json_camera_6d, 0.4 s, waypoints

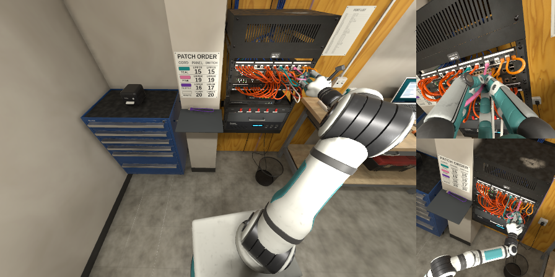R 506 -324 723, -14 -77 63, 29 57 77, 0, tips 0 -11 147, 6 -4 150, 3 5 150, -6 6 151, -11 -2 146. Base. Camera 1622, 0 -69 -73
{"arm": {"position": [0.506, -0.324, 0.723], "rotation": [0.945, -0.294, -0.142, 0.292, 0.572, 0.766], "gripper": 0.000, "thumb": [0.000, -0.011, 0.147], "index": [0.006, -0.004, 0.150], "middle": [0.003, 0.005, 0.150], "ring": [-0.006, 0.006, 0.151], "little": [-0.011, -0.002, 0.146]}, "base": [0.000, 0.000, 0.000]}

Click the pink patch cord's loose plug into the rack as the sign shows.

{"arm": {"position": [0.500, -0.327, 0.725], "rotation": [0.949, -0.268, -0.164, 0.295, 0.581, 0.758], "gripper": 0.056, "thumb": [0.000, 0.022, 0.121], "index": [-0.041, 0.013, 0.101], "middle": [-0.026, -0.035, 0.101], "ring": [0.025, -0.035, 0.101], "little": [0.030, 0.009, 0.105]}, "base": [0.000, 0.000, 0.000]}
